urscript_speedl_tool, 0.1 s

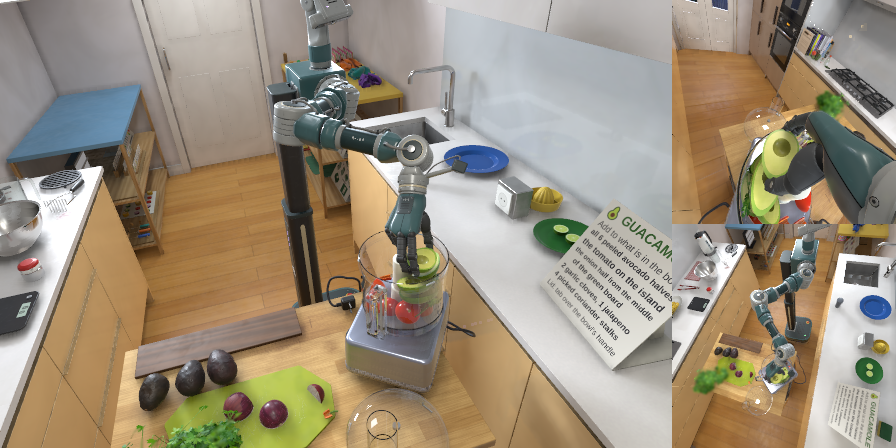R 139 591 718, 23 96 -16, -55 -1 -84, 71, tips 15 3 125, 24 92 126, 6 86 125, -10 43 56, -22 42 51. Base. Camera 886, -4 56 83, 100 7 0

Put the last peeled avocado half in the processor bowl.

speedl(in_tool([-0.021, -0.010, 0.027, 0.00, 0.00, 0.00]), a=5)
rq_move(105)
set_thumb([0.000, 0.000, 0.000])
set_index([0.000, 0.000, 0.000])
set_middle([0.000, 0.000, 0.000])
set_ring([0.000, 0.000, 0.000])
set_little([0.000, 0.000, 0.000])
set_base([0.000, 0.000, 0.00])
